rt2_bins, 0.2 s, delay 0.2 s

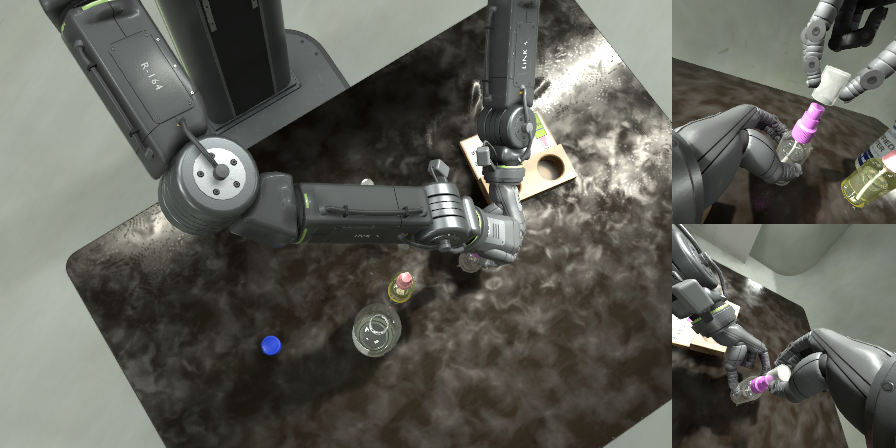R 562 95 153, 0 0 -100, 56 83 0, 15, tips 13 23 104, 20 51 105, 6 51 105, -8 35 47, -18 35 43. L 563 101 54, 22 -84 -50, -96 -26 2, 32, tips 12 -15 105, 20 -60 106, 6 -60 105, -9 -36 47, -18 -35 43. Base. Camera 662 -230 1287, -20 13 -97, 54 84 0

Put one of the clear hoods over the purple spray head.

0 128 128 127 128 128 128 253 128 128 128 128 128 128 128 128 128 128 128 128 128 128 128 128 128 128 128 128 128 202 128 128 128 128 128 128 128 128 128 128 128 128 128 128 128 128 128 128
